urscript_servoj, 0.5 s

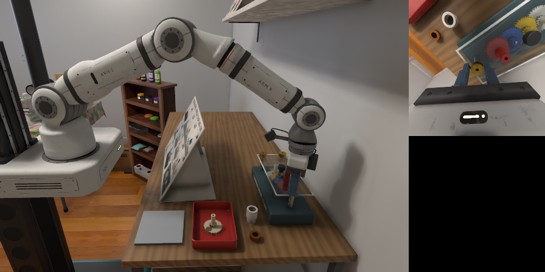R joints 12 59 64 1 57 -163, 739 -138 918, 0 1 -100, 49 87 1, 33. Torso joints 568. Base. Camera 459 -706 1324, 4 92 -39, 100 -4 1
servoj([0.2026, 1.0294, 1.1166, 0.0099, 0.9992, -2.8375])
rq_move(178)
set_torso([0.568])
set_base([0.000, 0.000, 0.0000])

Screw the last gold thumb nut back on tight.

servoj([0.2032, 1.0335, 1.1093, 0.0097, 1.0052, -2.8915])
rq_move(254)
set_base([0.000, 0.000, -0.0001])
